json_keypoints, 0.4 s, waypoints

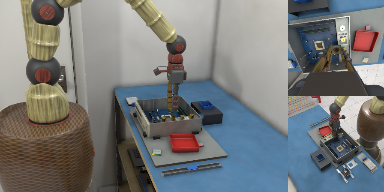R 566 27 125, 1 1 -100, -3 -100 -1, 30. Camera 184 -1145 686, 19 90 -39, 98 -20 1
{"arm": {"points": [564.9, 26.2, 245.3, 566.9, 52.3, 125.6, 565.2, 2.7, 125.1]}}

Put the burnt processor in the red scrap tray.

{"arm": {"points": [567.0, -95.2, 225.5, 570.4, -71.2, 105.5, 564.1, -118.8, 105.4]}}
